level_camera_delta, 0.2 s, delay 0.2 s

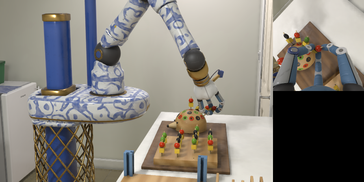R 291 397 1542, 36 83 43, 14 41 -90, 17, tips 0 -20 146, 15 9 146, -10 5 146. Base. Camera 503, 0 20 98, 100 1 0

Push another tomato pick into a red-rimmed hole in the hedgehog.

R494506504498499498485t500507497i497496498m504495497 B500500500
